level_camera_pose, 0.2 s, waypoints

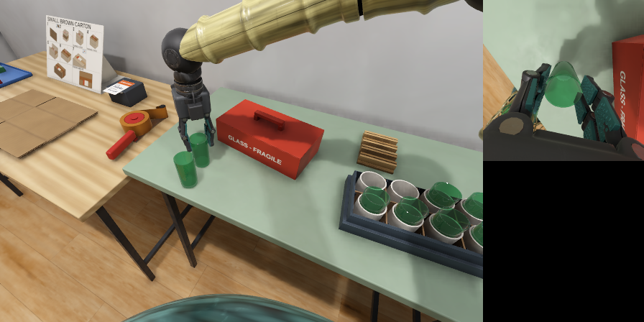R -120 404 495, 0 100 -1, 93 0 37, 49. Base. Camera 498, 0 70 71, 100 0 0
R470601374500600499593500537049 B500500500

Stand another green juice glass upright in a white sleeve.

R470601374500600500593500537043
